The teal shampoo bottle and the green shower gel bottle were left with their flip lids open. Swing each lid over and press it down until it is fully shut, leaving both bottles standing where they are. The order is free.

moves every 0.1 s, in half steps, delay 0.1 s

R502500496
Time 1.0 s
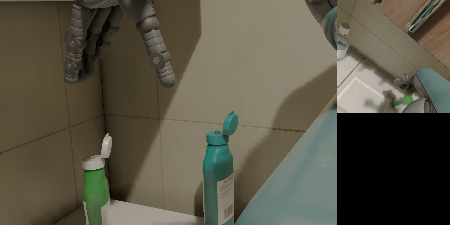C513 R483513363499600500413499549096t515488623i521606624m504606625r487607622l472604602e561496404

Rt507504501i500503499m500501500
Rt537527501i501509496m500509499r500504499
Rt558557487i503525486m500522495r499513495l497504497
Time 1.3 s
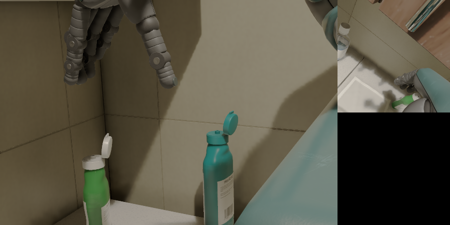C513 R484513363499600500413499549096t517489623i521606624m504606625r487607622l472604602e561496404

Rt549581466i505530479m500538483r497528485l494509493
Rt509586453i504527478m500535479r496530480l490516486
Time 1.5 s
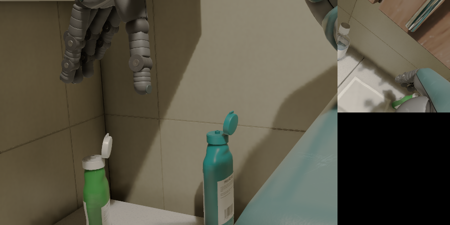C513 R484513363499600500413499549088t554513623i522616620m504617624r487612620l471605602e561496404

Rt485560464r496521484l491516485
Ri501505495l495508492
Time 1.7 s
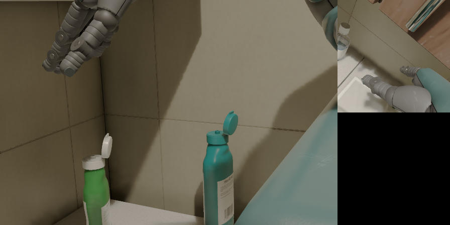C513 R484513363499600500413499549053t579571594i525635607m504645610r485634608l466611597e561496404

Ri499500500m501500500r499502498l498502497
Rt496494505i493477517m500474518r500489509l499499501
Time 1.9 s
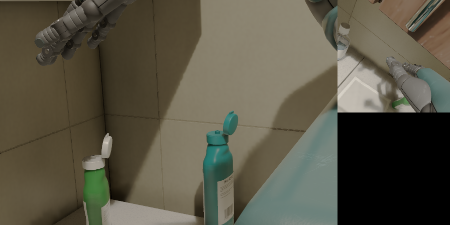C513 R484513363499600500413499549031t563599577i526639603m504652604r483642600l462619590e561496404

Rt492479512i490443525m500427519r502450521l502477513
Rt483465511i494422518m501401483r506410498l510438506
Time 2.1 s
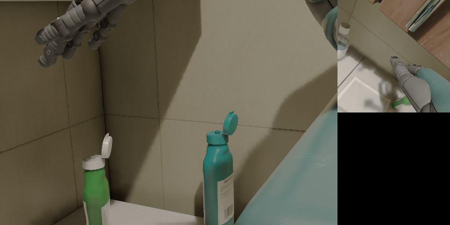C513 R484513363499600500413499549024t559600577i523632609m504645610r483640603l462618592e561496404

Rt471457501i498440504m502425453r507416459l515425476
Rt473464494i500472497m502468455r505453450l511450456
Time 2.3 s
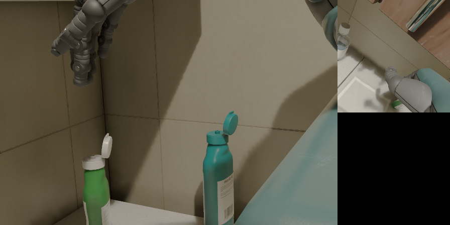C513 R484513363499600500413500549000t546575588i516569629m505558608r487566613l469571604e561496404

Rt482478494
Rt490489497i500498499m500499494l503499486
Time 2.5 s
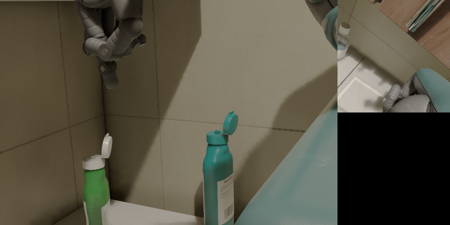C513 R484513363499600500413499549000t531555585i517551625m506544580r490541578l475539575e561496404

Rt496498497r500500495l501500496
R509502508502502501500t499499498m500500499
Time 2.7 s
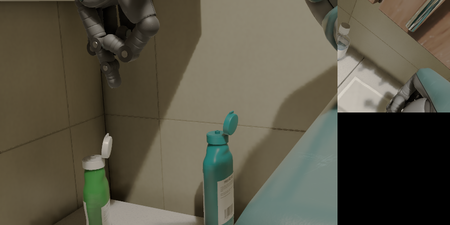C513 R484513363499600500413499549000t523544583i517548625m506544575r490540570l478538561e561496404

R522506529504508502500t499500498
R540514554505514504500
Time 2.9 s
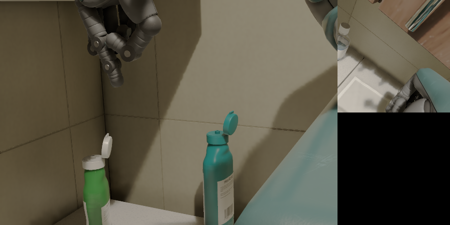C513 R484513364499600501413499549000t523543582i517547624m506544574r490540567l478538560e564498404

R552520575504518506500i500502501
R560524587506520507500t499501499i500502501
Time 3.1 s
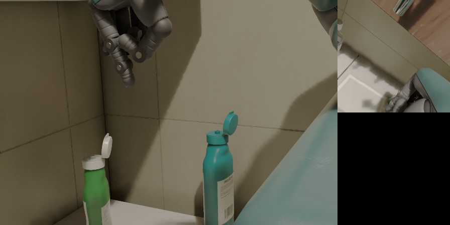C513 R487514369498600502415497553000t522543581i517546624m506544574r490540567l478538560e566501404

R561524590507522505500
R562524588508522506500
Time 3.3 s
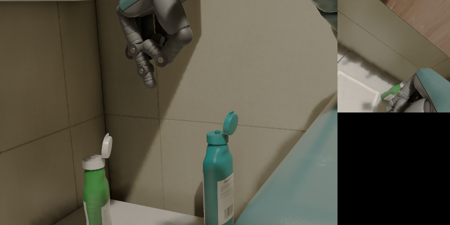C513 R493517378496600503419495559000t522544581i518547624m506544574r490540567l478538560e574510404

R562522588508522506500
R561522590508520506500
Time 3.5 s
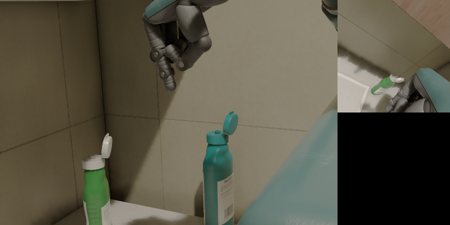C513 R500519387494600506424492564000t521544581i518548625m506544574r490540567l478538560e581519403

R560522592507520505500e556586466
R560524592507522505500e546580463
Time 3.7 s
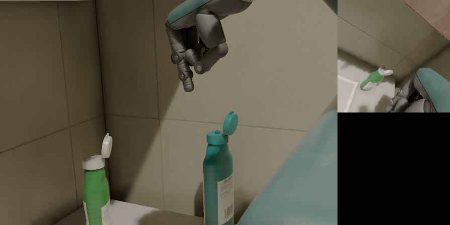C513 R508522399492599510430488571000t521544581i518548625m506544574r490540566l478538560e590531398

R561522590508522506500e541574461
R559522589508522506500e542570459
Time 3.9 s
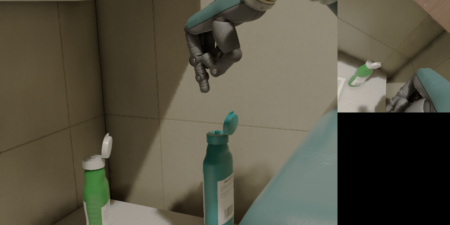C513 R513524406492599511435486574000t521544581i518548625m506544574r490540566l478538560e592535396

R559522589508522506500e535564461
R558522588508522506500
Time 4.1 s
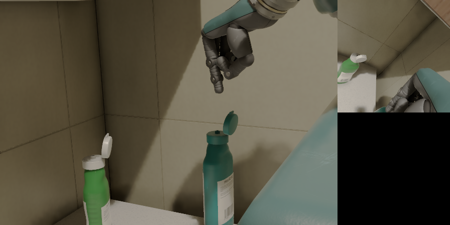C513 R521527418490598515442482580000t521544581i518548625m506544574r490540566l478538560e597545390

R554520582507520505500
R546518570507516505500
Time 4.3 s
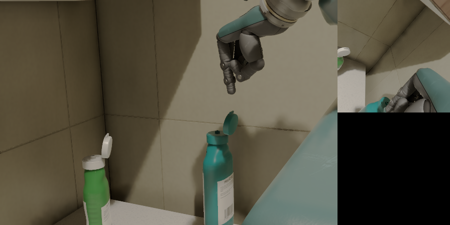C513 R525529425490598517447480582000t521544581i518548625m506544574r490540566l478538560e598547389

R535514555505514504500
R522508534e506518487
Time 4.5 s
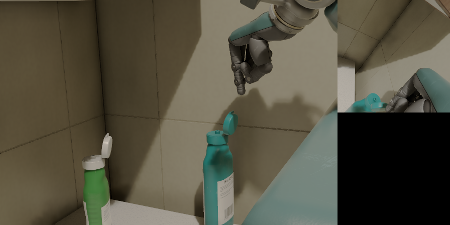C513 R531531432490598519452478585000t521544581i518548625m506544574r490540566l478538560e601550386

R508502512502504501500
hold
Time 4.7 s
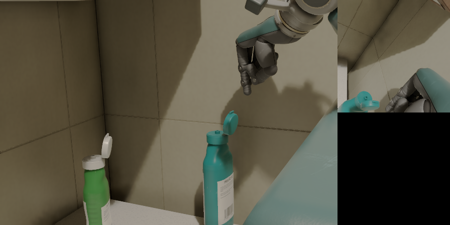C513 R534532437489597521456477587000t521544581i518548625m506544574r490540566l478538560e602551384

R497498497
hold
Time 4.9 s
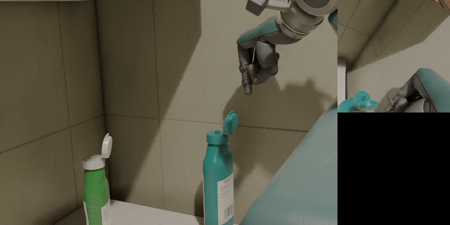C513 R534532437489597521456476587000t521544581i518548625m506544574r490540566l478538560e601552384

R499502497
R498520495
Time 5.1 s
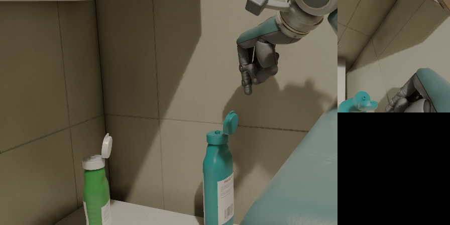C513 R534532437489597521456476587000t521544581i518548625m506544574r490540566l478538560e601552384

R496540494
R493554497
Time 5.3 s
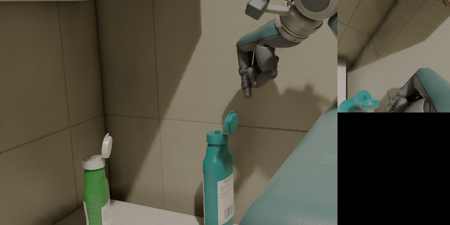C513 R533536437490597521456476587000t521544581i518548625m506544574r490540566l478538560e603554382

R487556501e512530472
R478546506
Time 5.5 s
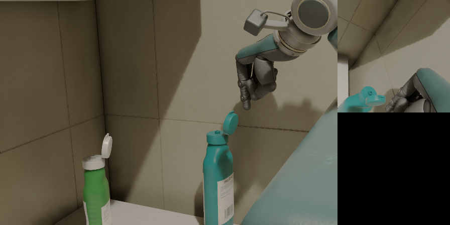C513 R532542437490597521456476587000t521544581i518548625m506544574r490540566l478538560e604556379

R470530513
R466510518
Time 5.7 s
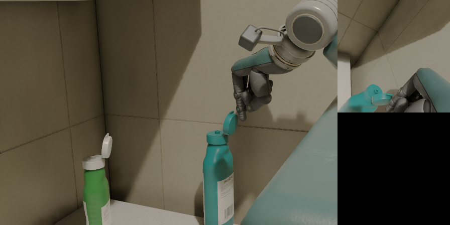C513 R531545438490597521456476587000t521544581i518548625m506544574r490540566l478538560e604557379

R465496520
R465490520
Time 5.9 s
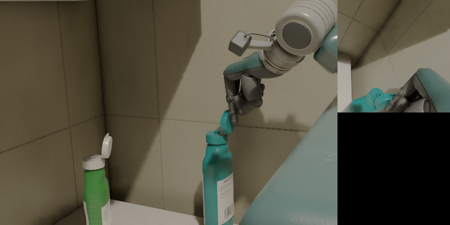C513 R527545440490597521456476587000t521544581i518548625m506544574r490540566l478538560e603555380

R465496520
R469506517e488490517
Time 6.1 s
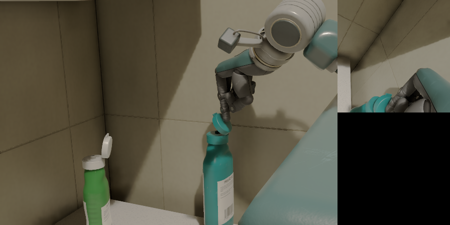C513 R524545442490597521456476587000t521544581i518548625m506544574r490540566l478538560e602552383

R475512513
R484516506
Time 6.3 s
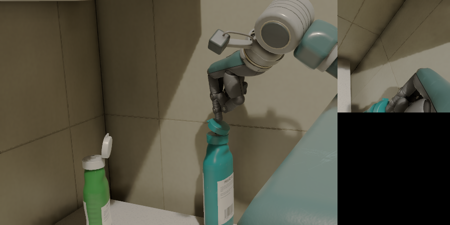C513 R521546444490597521456476587000t521544581i518548625m506544574r490540566l478538560e601550385

R493518501
R499520497
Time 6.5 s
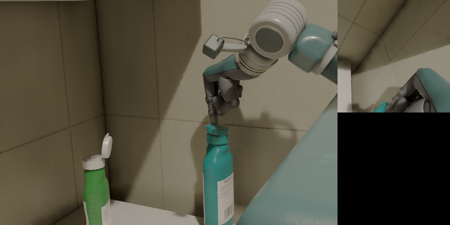C513 R519547445490597521456476587000t521544581i518548625m506544574r490540566l478538560e600550386

R500522496
R502528496
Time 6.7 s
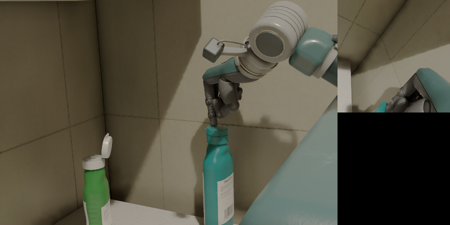C513 R519548445489597522456475586000t521544581i517549625m506544574r490540566l478538560e601550385

R502532496498500499500
Ri500498499
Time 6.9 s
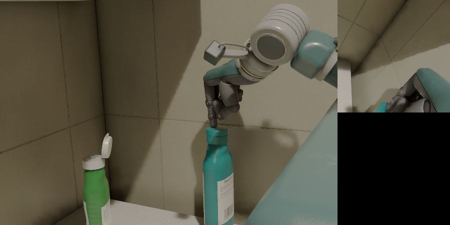C513 R519549445488597523456474586000t521544581i517550625m506544574r490540566l478538560e601551384

R500530500i500497499
Ri500495498
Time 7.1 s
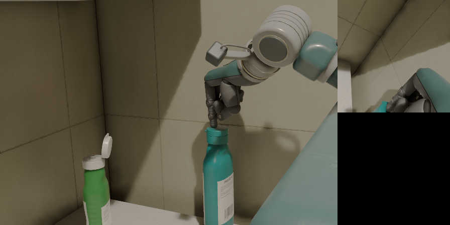C513 R519549444487596524456473586000t521544581i517552626m506544574r490540566l478538560e602552384

Ri500497499
Ri500496499
R500518500i500497499
